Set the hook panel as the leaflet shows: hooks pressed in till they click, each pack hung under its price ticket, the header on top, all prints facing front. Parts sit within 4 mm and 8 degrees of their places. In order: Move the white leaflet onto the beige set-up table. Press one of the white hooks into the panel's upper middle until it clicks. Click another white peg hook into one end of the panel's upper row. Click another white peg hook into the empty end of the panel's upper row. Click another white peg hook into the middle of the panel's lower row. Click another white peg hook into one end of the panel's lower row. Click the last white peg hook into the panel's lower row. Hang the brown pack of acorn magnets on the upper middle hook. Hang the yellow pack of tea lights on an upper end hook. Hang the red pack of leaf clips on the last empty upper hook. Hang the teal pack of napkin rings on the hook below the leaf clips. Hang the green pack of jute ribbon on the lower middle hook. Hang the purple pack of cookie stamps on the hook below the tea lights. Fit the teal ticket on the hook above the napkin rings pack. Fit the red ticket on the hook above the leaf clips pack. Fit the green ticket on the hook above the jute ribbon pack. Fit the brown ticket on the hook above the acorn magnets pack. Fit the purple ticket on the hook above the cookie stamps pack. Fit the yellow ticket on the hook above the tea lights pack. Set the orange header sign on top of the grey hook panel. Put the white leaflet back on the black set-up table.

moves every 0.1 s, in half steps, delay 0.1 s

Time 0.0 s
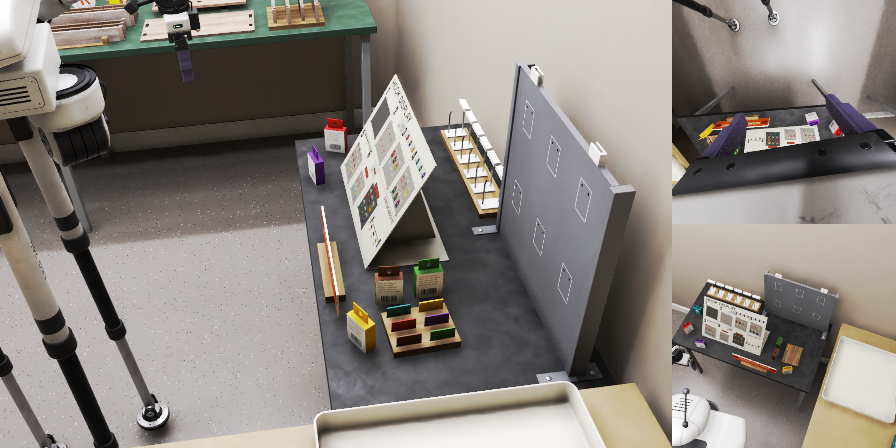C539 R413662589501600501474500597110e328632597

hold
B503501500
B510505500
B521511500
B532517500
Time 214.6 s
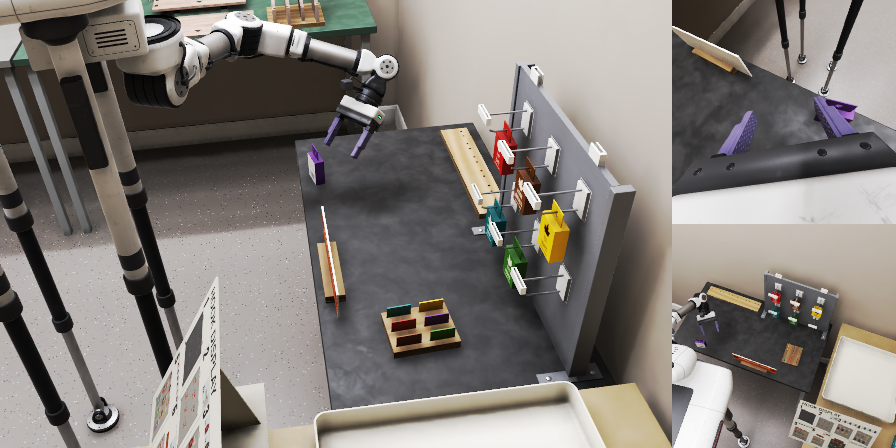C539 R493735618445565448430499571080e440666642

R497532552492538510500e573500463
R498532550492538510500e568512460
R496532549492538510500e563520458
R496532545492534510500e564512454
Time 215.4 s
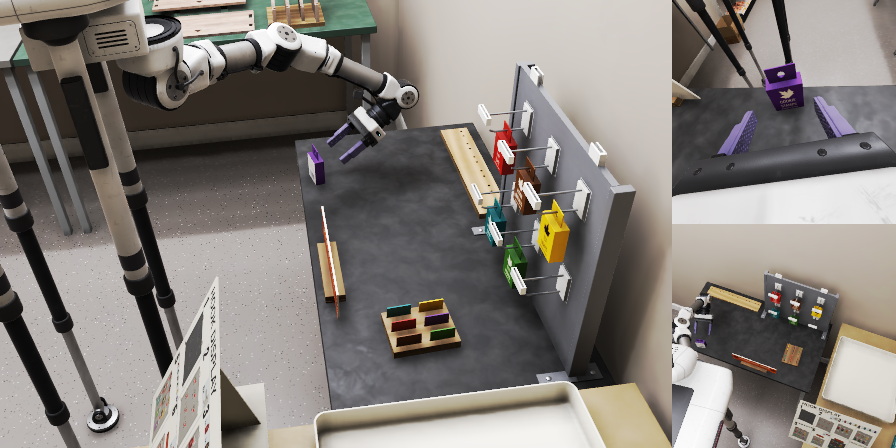C539 R488747632421554469464501593080e458671630

R484512497
hold
hold
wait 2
R491506495
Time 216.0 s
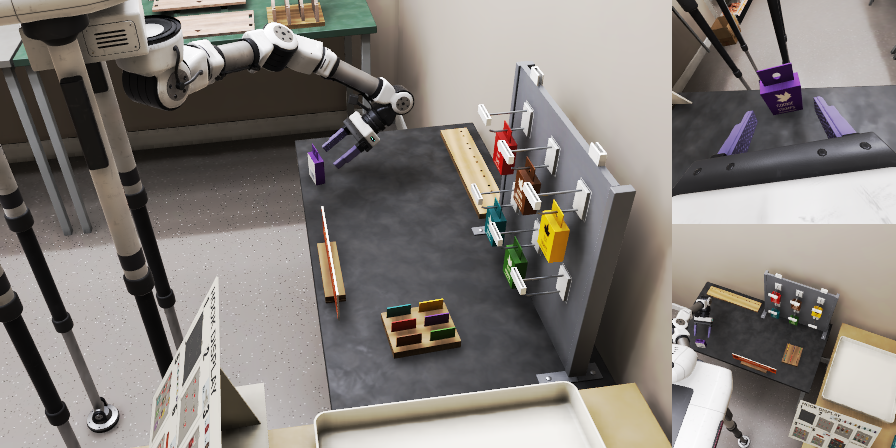C539 R486749632421554470465501594080e457671632

R482512492
R472520489499500502500
R468524487
R463526485
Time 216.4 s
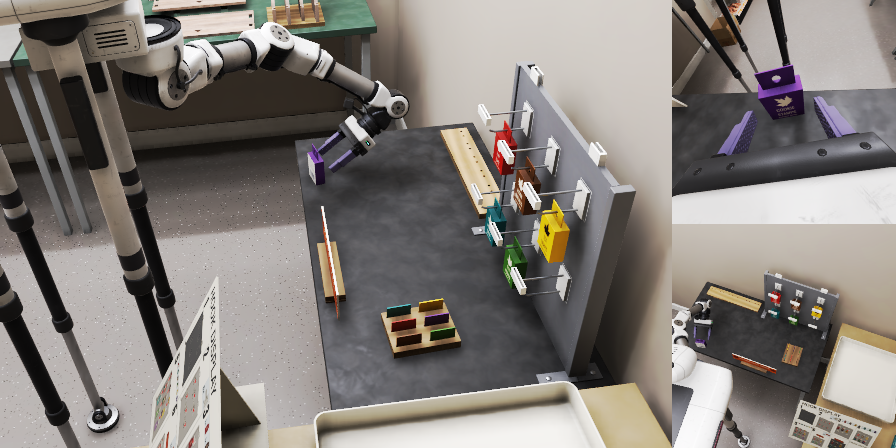C539 R481752629421553470465501594080e453672634

R462524487
R468522489
R476518490
R487510494
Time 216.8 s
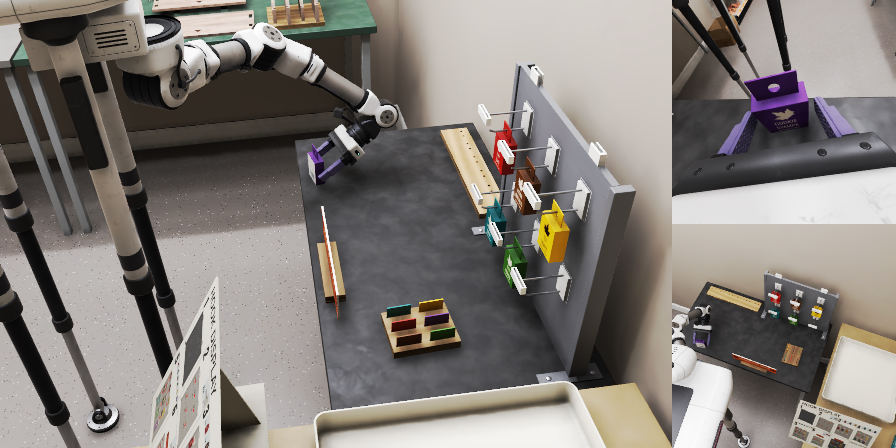C539 R475757627421553470465500594080e449673636

hold
hold
R500500500498500499496
hold
R500500500500500500500
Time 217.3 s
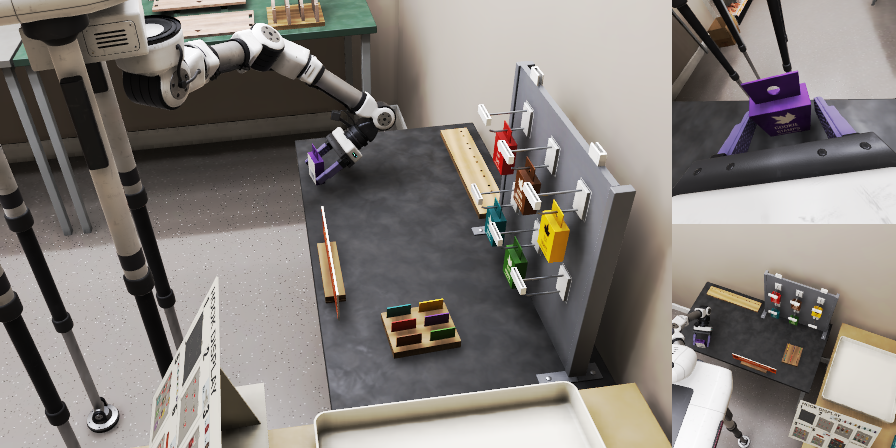C539 R474757627421553470465501594078e448673637

R500500500500500500496
hold
R500500500500500500496
hold
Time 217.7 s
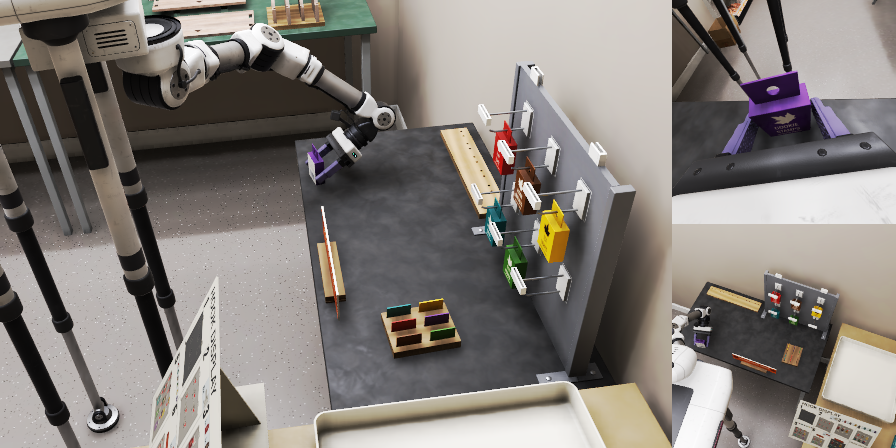C539 R474757627421553470465501594068e448673637

R500500500500500500496
hold
R500500500500500500496
hold
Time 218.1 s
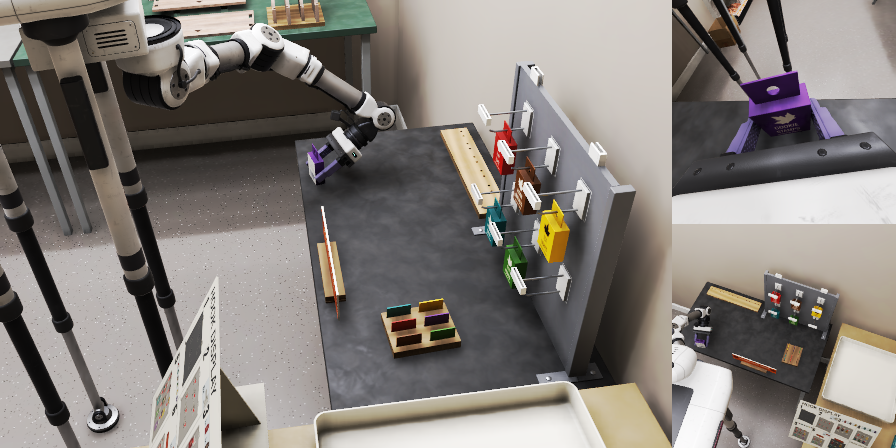C539 R474757627421553470465501594060e448673637

R500500500500500500496
hold
R500500500500500500496
hold
R500500500500500500496
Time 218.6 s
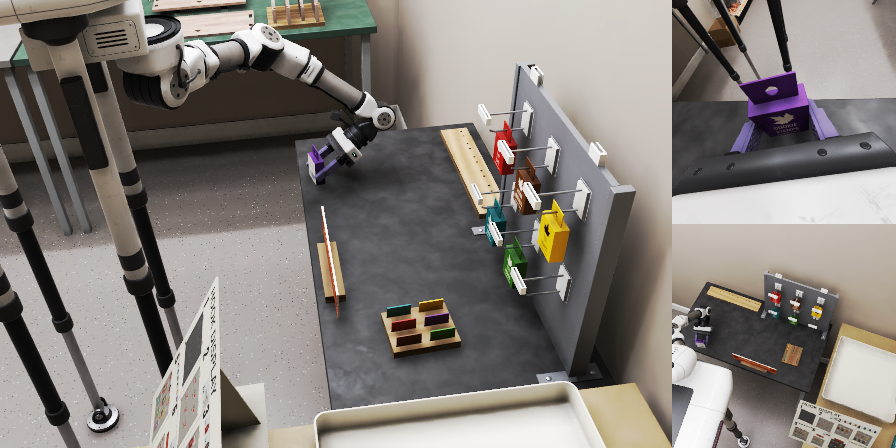C539 R474757627421553470465501594056e448673637

hold
R500500500500500500505
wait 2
R500486500
R501472498
R503458491500496500500
R506454477500492500500
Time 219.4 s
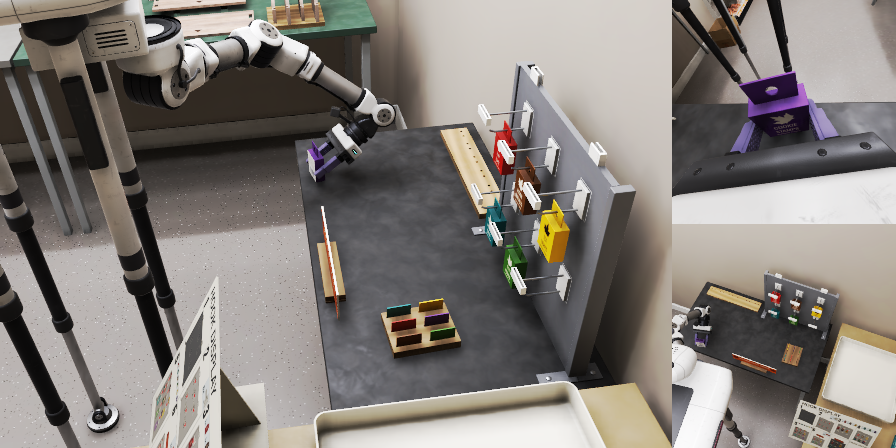C539 R474753626421553469464501593056e447670638

R513454449497482501500
R520456420496472501500e486482510
R525456401493464502500e482486511
R529452394493460502500e479488512
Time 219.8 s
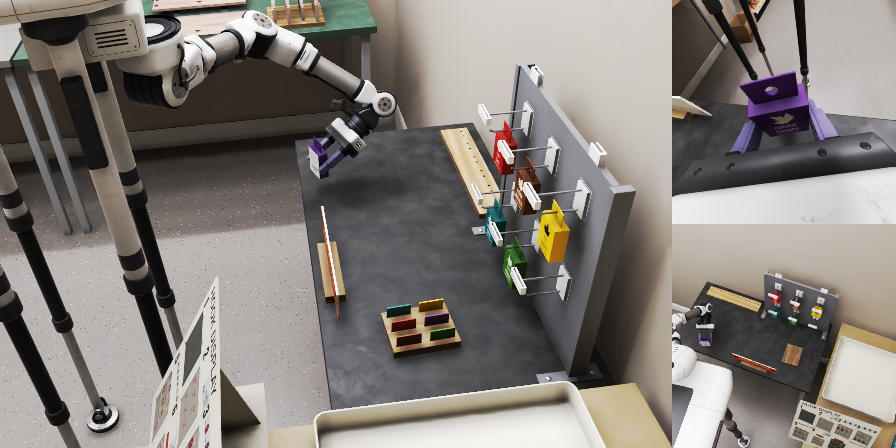C539 R478743612427552456449503586056e444665640

R532454391493458502500e477494511
R534456391493458502500e475496511
R535460396493458502500e478500509
R538464399493458502500e476504509
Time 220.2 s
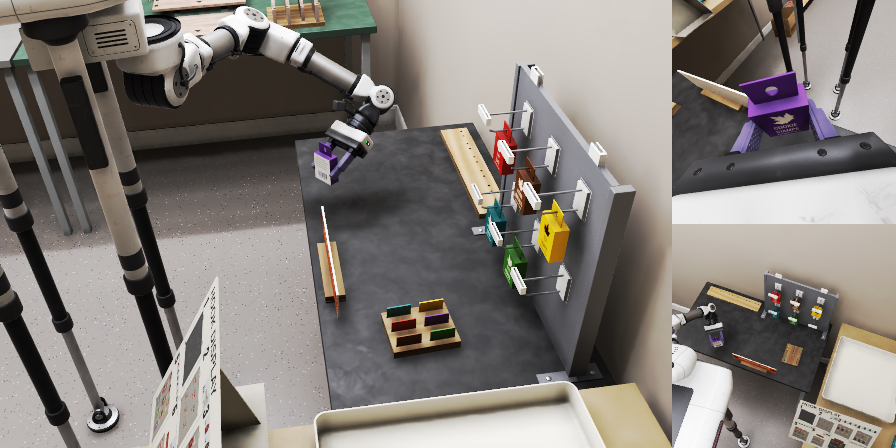C539 R484735591442549435427505569056e439664642

R541466404495458503500e478504508
R542470406495458503500e478502508
R543474409495456503500e481506506
R544476412495456503500e484508505
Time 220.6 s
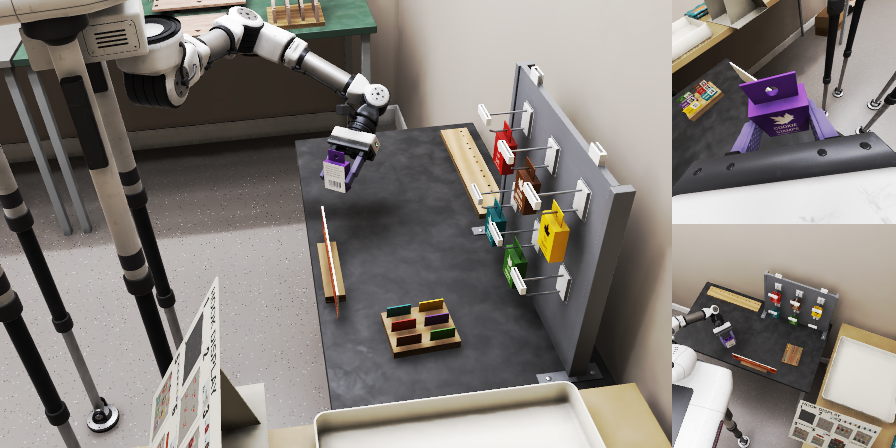C539 R493728572463546420411506545056e436665644

R545480416495458503500
R548484421497458503500
R551488424496458505500
R552492427496458505500
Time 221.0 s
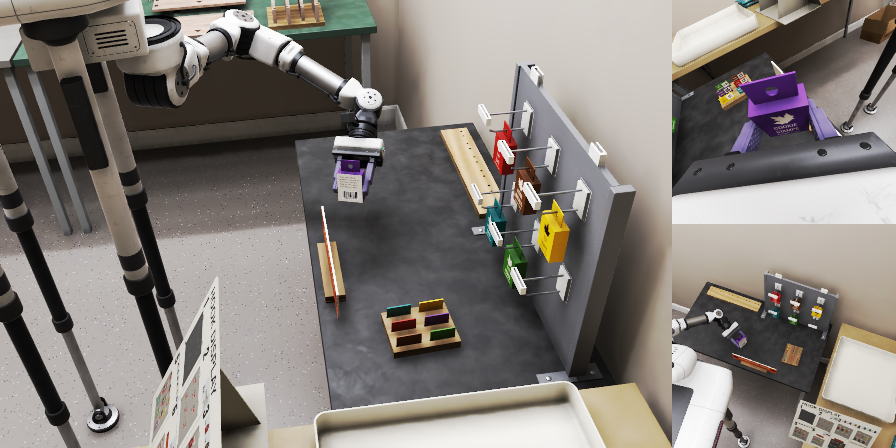C539 R502725556486543411402504518056e434667644

R553496431496458505500
R553500436498458506500e515502494
R556506439498458506500
R559510444500458506500
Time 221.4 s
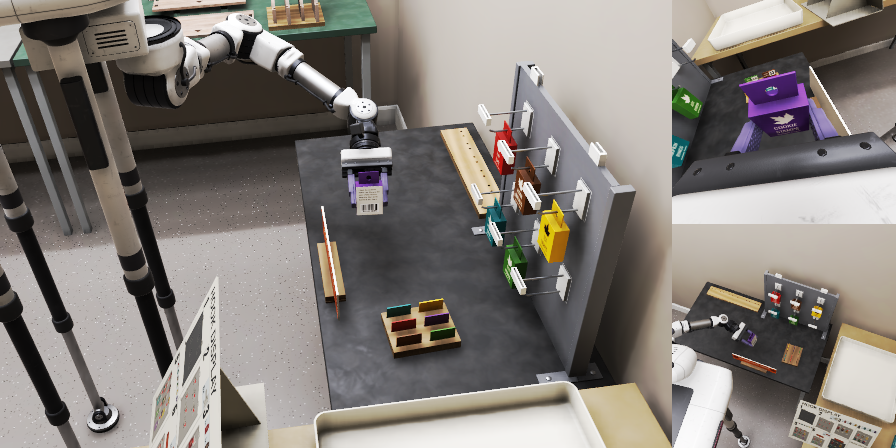C539 R513724542509541409401500490056e437668643

R560516448500458506500
R561518451500458506500
R561518451500458506500
R561518451500458506500
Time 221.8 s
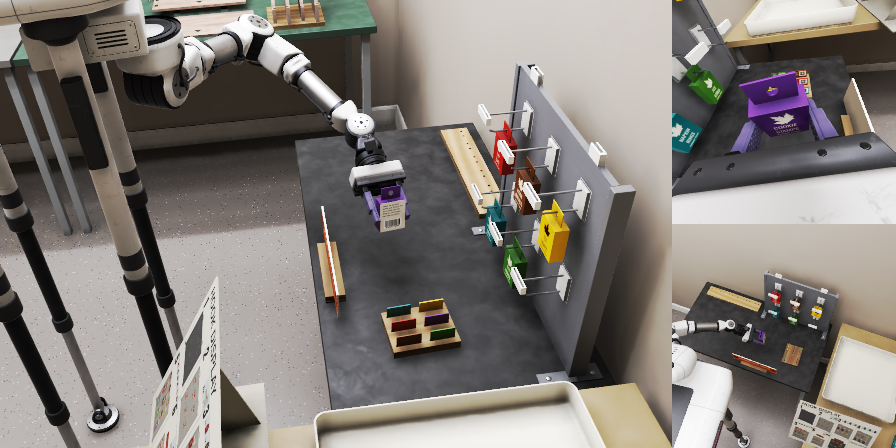C539 R525727532532542415408494462056e445668639

R559516450500458506500
R555514449503458505500
R556512447503458505500
R556510447503458505500
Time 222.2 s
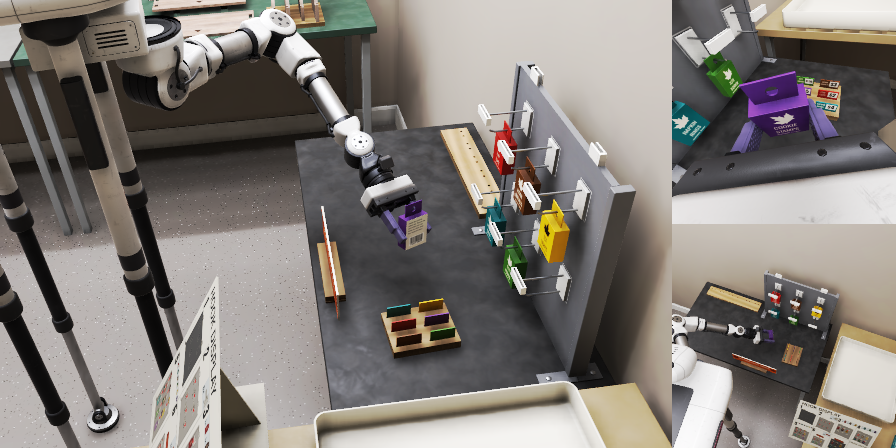C539 R536730521553543427422491438056e461661630

R554508444503458505500e591464419
R553506444505458504500e584474412
R551504441508458503500e581478403
R549502441508458503500e575484396
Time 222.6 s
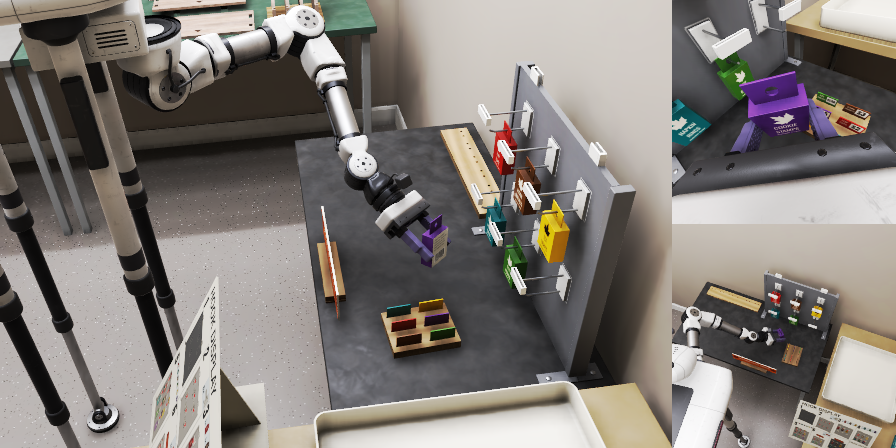C539 R547730510570547446443489418056e478655613

R548502438506458502500
R548496438506458502500
R544496437508458503500
R543494434508460501500
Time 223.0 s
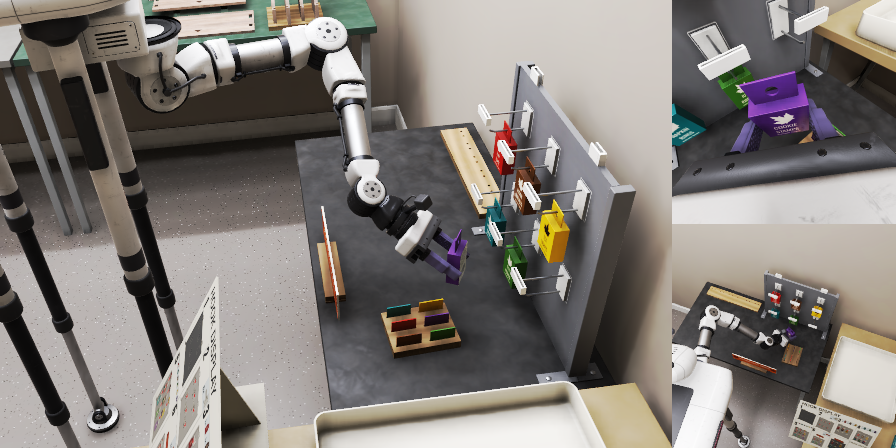C539 R556730497581550469469491405056e490655591

R542494432508460501500
R540492431508460501500
R538490430508460501500
R535492434508464501500e506514369
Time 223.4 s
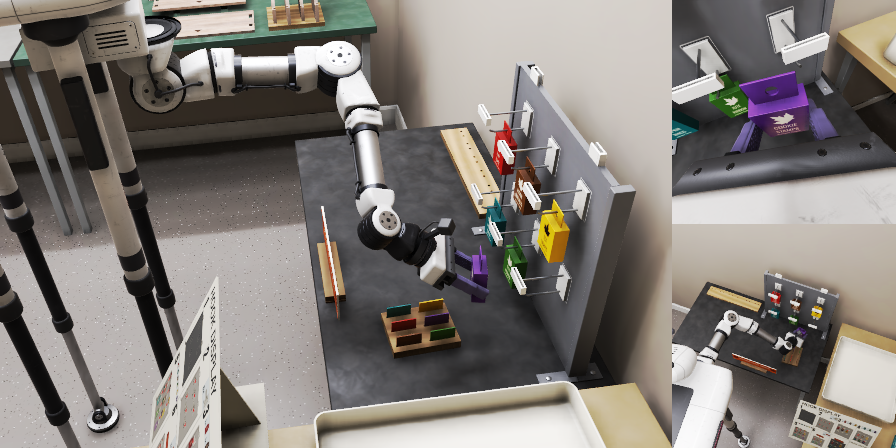C539 R564729484585552495497496400056e496659566

R530502449506472500500e499518390
R524514466506480500500
R518528483
R515526492500496500500
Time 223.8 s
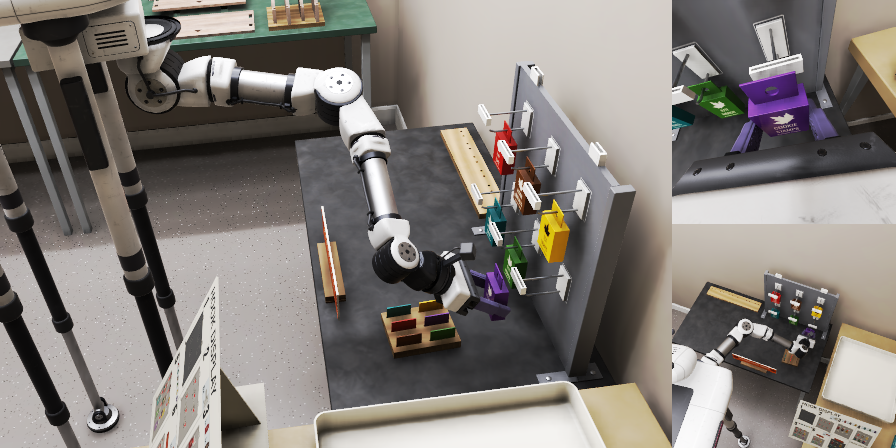C539 R569731476585552510512500401056e495663548

R508520501
hold
hold
hold
hold
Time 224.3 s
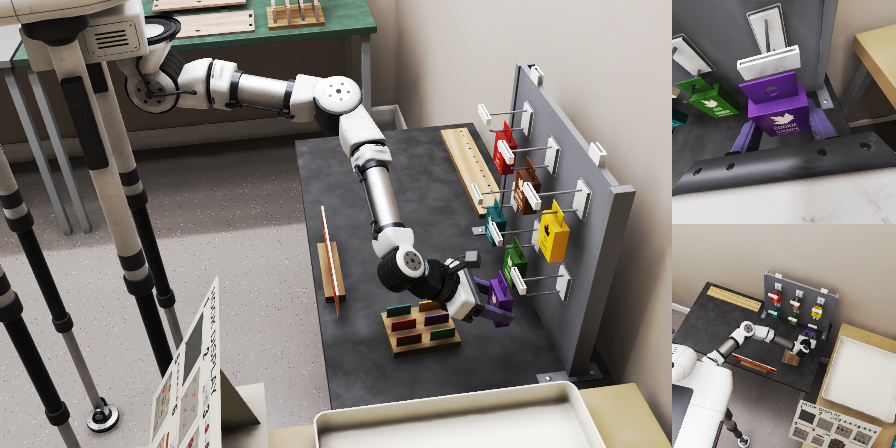C539 R570734476584553510512499401056e495665548

R506510500
R513522500503500499500
R520536503
R527538503
R534528505501498498500
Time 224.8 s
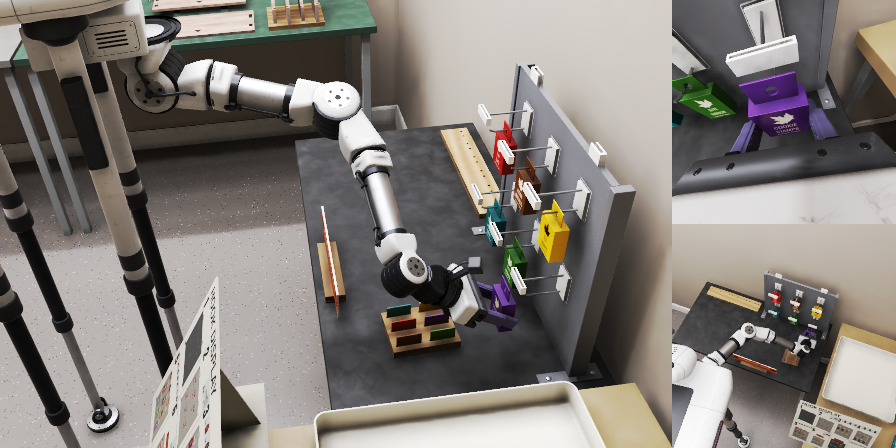C539 R574739476585552511513501401056e494670545

R535516503
R535506503
R532504504
R530502504
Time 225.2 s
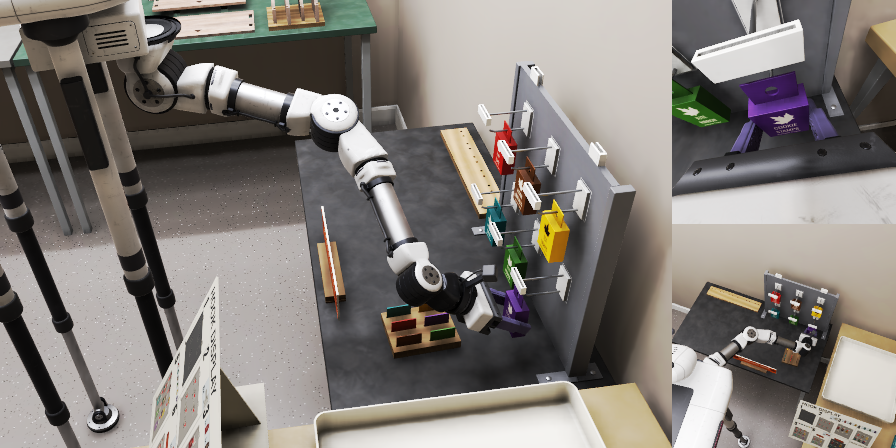C539 R581742477585551512513501401056e492673541

R528502503
R530502504
R530502504
R525502502
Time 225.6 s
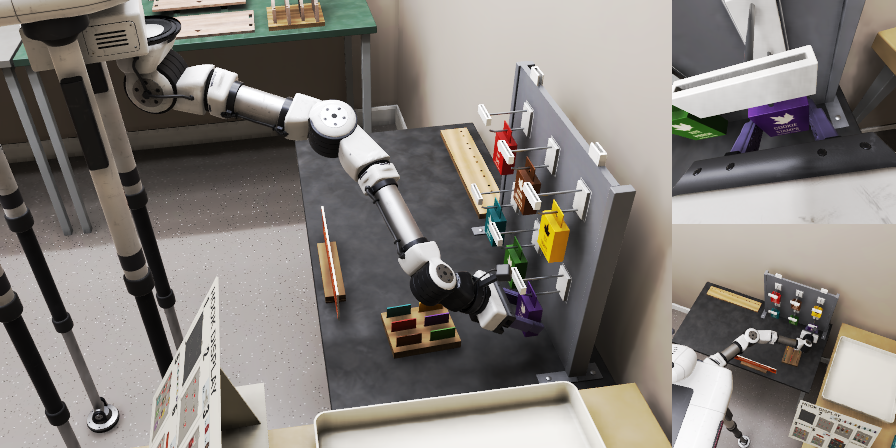C539 R587743478585551512513501401056e491674538

R518502502
R510502501
hold
hold
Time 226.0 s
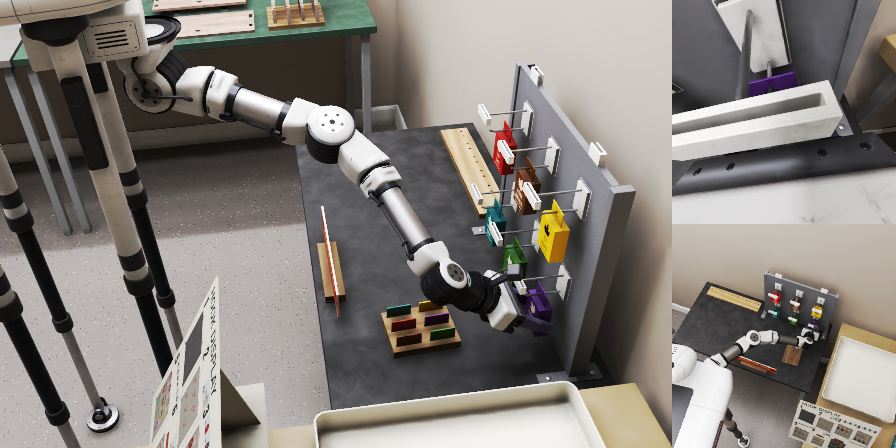C539 R590743478585552512513501401056e491675537

hold
hold
R500500500500500500524
hold
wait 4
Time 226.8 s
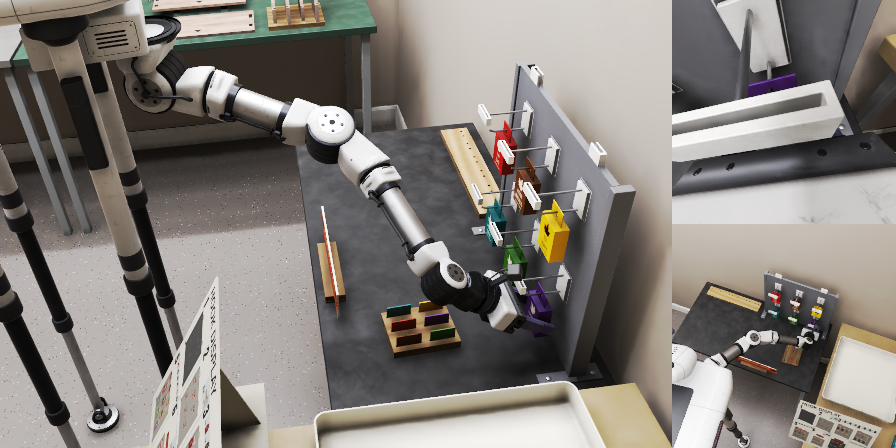C539 R590743478585551512513501401076e491675537

hold
hold
R494496498
R484490499e507482511
R467478497
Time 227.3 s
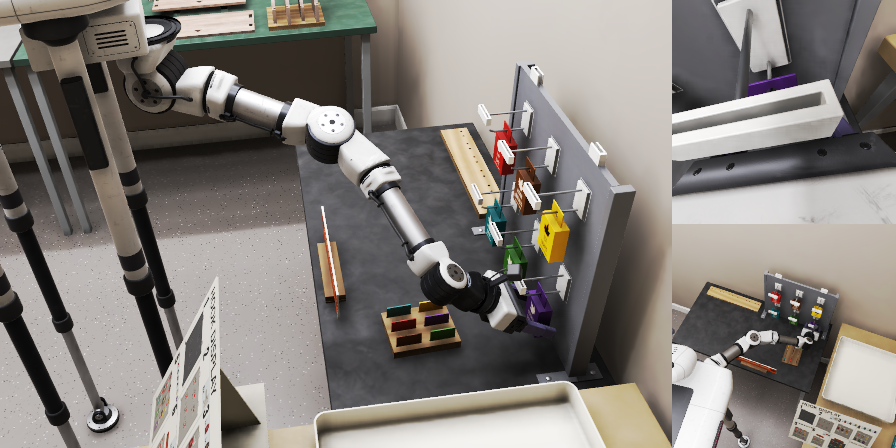C539 R589743478585552512513501401080e491674538

R451470496
R442470495501504503496
R445476501501510503500
R451486507501518503500
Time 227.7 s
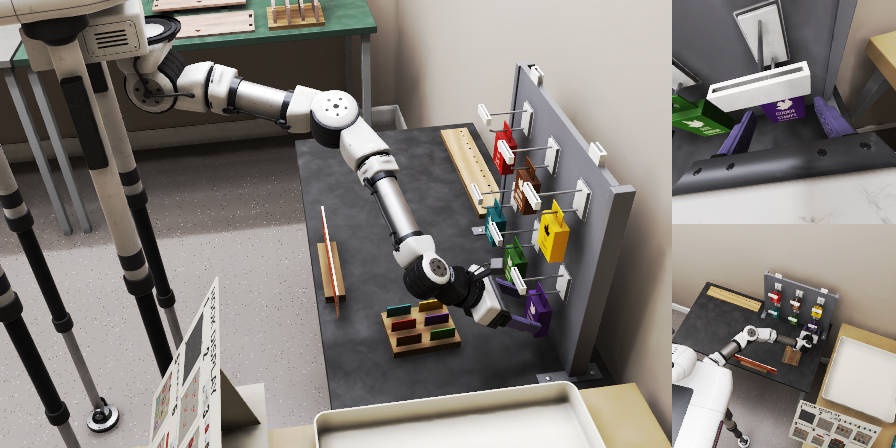C539 R579737477585552510511501401080e494668546

R454498516503526505500
R454506523504534506496e509470581
R454508525504538506500e505466580
R451510526504540506496
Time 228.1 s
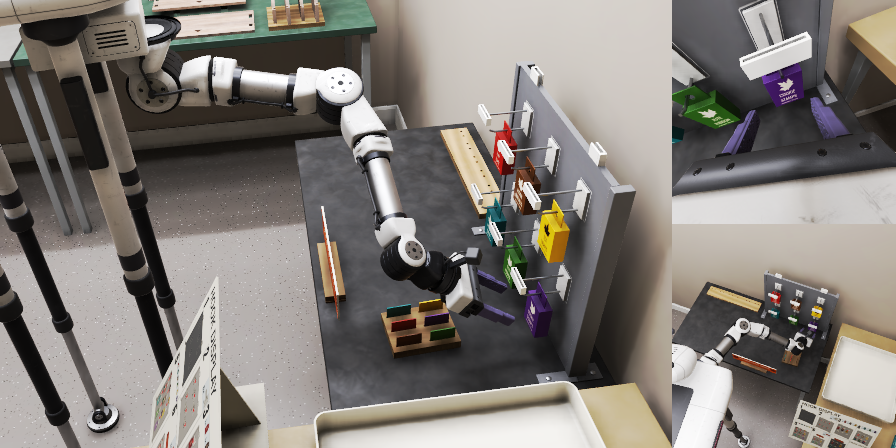C539 R570736480584554495492503400072e496662561

R451508526504540508500
R449512527504540508496
R449508525504540508500
R449508525504542506496
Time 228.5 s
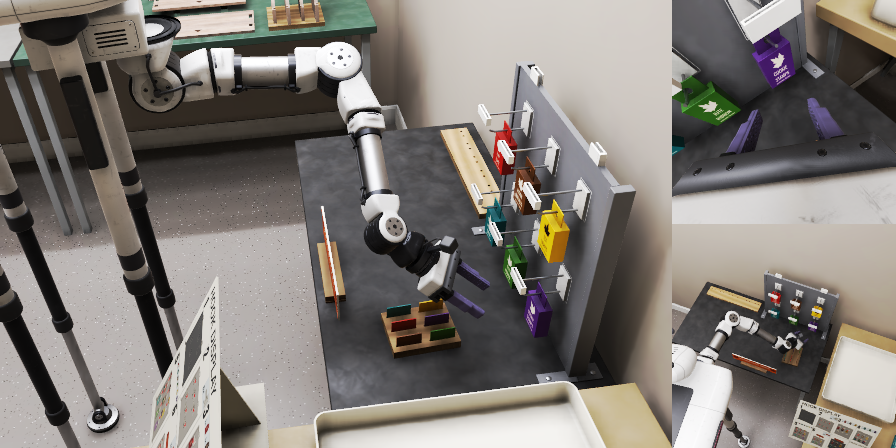C539 R560738485577558474464505407064e494656577

R449506527504542506500
R449508527504540508500
R449508527504540508500
R447508526504540506500
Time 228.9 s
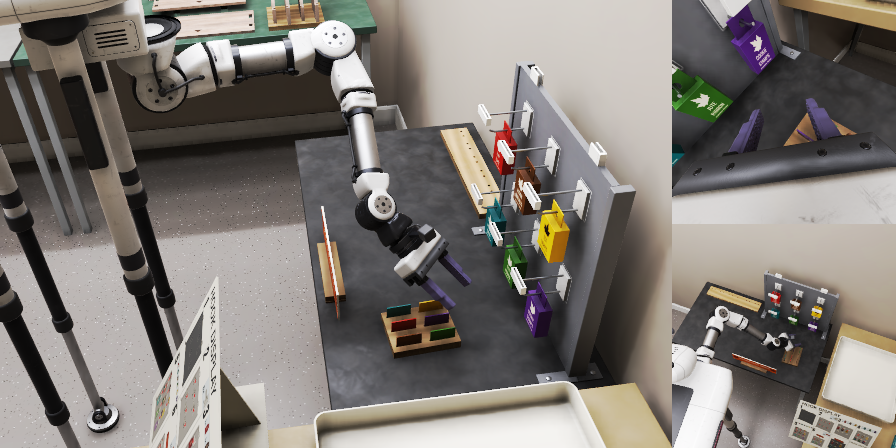C539 R549740491565562455439506421060e491650589

R446508528503540505500
R446508528502540507497
R448508529504540508500
R446506528504542506500
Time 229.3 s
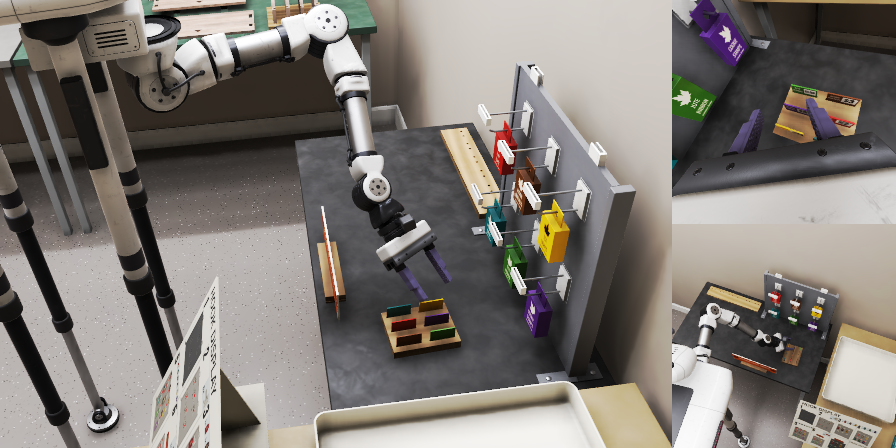C539 R538741496548565441420505441060e487645598

R446506528504540506500
R446508530504540508500
R448508529504538508500
R458512520503534505500
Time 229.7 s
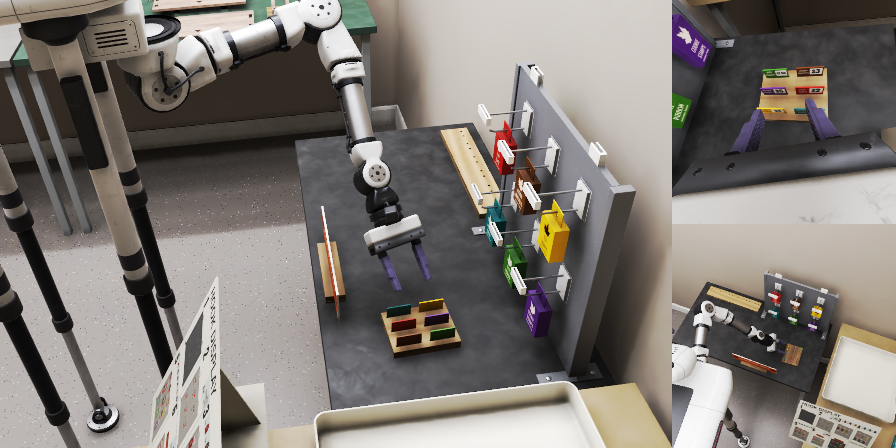C539 R527743502527569432406503466057e484640602

R469520504503526503500
R483526488501516503500
R494528481501508503500
R499520483
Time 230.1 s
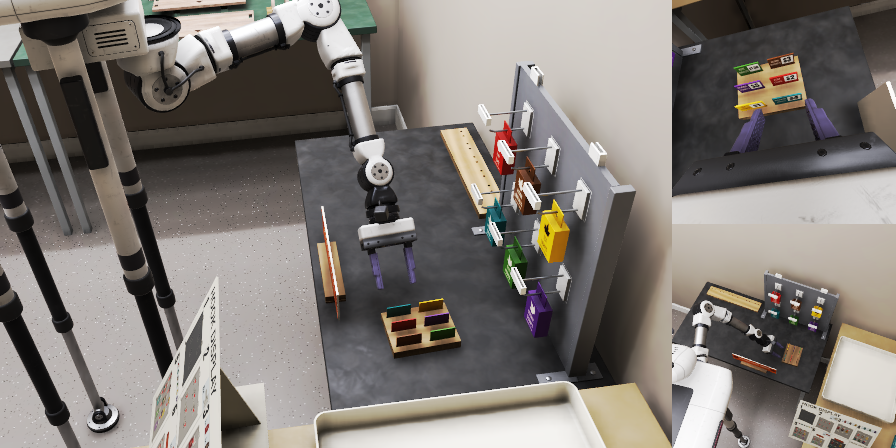C539 R522747502514570430402502481057e485643601

R501510490
hold
hold
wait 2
R500506494
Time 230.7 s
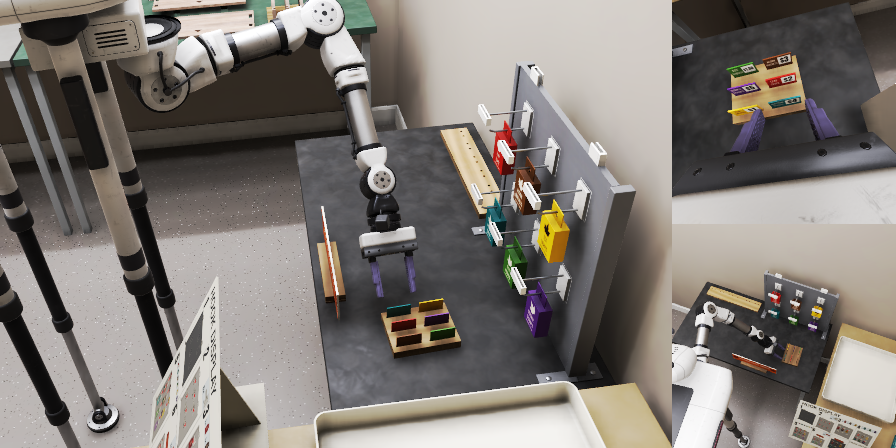C539 R522749501514570430402501482057e486644599

R501512485498500499500
R502522475
R505526472499500497500
R504524474
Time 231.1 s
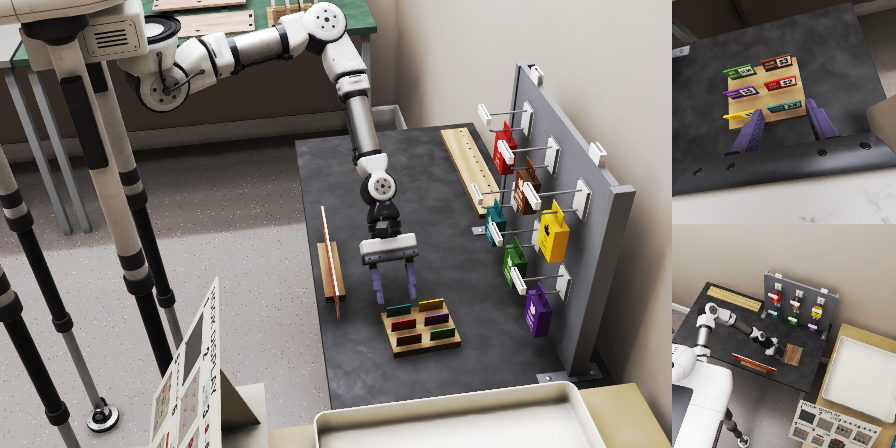C539 R522752496514570430402502482057e488648597

R504520482
R501510490
hold
hold
